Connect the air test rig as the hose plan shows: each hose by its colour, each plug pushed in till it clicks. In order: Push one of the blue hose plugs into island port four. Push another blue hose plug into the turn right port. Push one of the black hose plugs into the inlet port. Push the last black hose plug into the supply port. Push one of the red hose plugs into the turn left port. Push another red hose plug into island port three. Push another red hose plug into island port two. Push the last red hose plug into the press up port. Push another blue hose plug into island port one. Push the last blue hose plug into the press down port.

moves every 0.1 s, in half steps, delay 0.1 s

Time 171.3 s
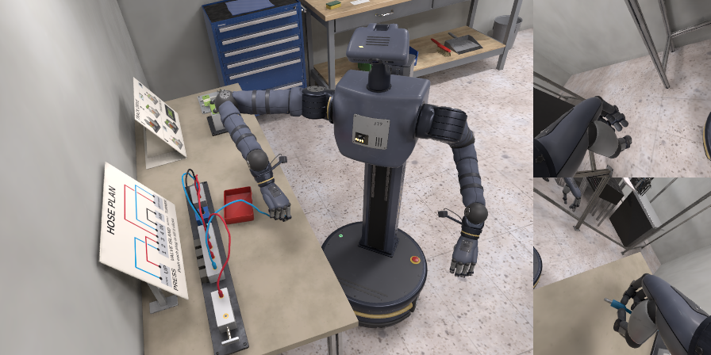C541 R476758474483598487564501423000t517535606i519556608m507544563r490542557l478541552e436693570 L629825459500600500549500587015t515468624i521438625m504438626r488437622l472435609e654752553

R520490395485518519500
R522488393485518519500e515492383
R522488393485518519500
R519488393485518522500
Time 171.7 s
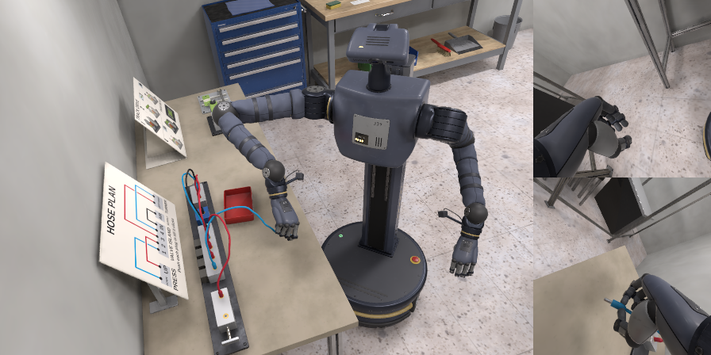C541 R480755451468593480554501416000t517535606i519556608m507545563r490542556l478542551e436691546 L629825459500600500549500587015t515468624i521438625m504438626r488437622l472435609e654752553

R513490393486518523500
R499488395488518522500
R477486399488518522500e542498418
R453486407489518524500e537496436
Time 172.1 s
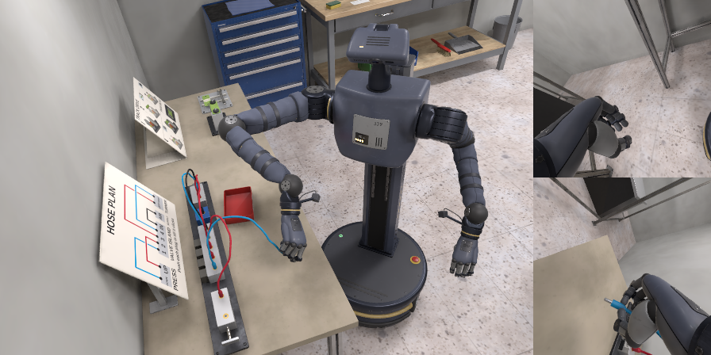C541 R481752428452585478542500409000t517535606i519556608m507545563r490542556l478542551e444692524 L629825459500600500549500587015t515468624i521438625m504438626r488437622l472435609e654752553

R431486419492518524500e529500455
R418488429492518524500e526500463
R411490435492518524500e524502467
R409488437492518524500e527506464
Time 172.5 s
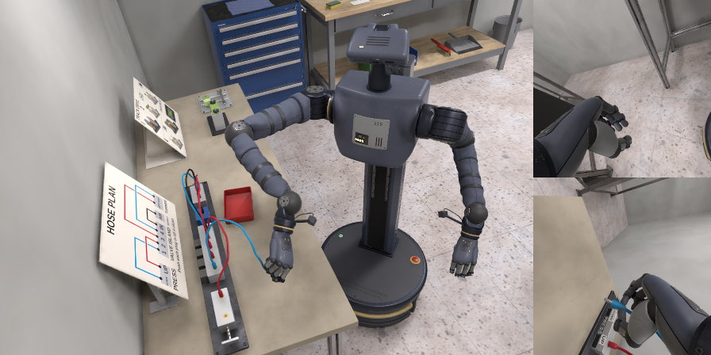C541 R466748411436574480530500404000t517535606i519556608m507545563r490542556l478542551e451691512 L629825459500600500549500587015t515468624i521438625m504438626r488437622l472435609e654752553

R411488435493518525500e531510463
R411494438495518527500e539514456
R408504444496518525500i505479483r500501500
R411514454496516522500
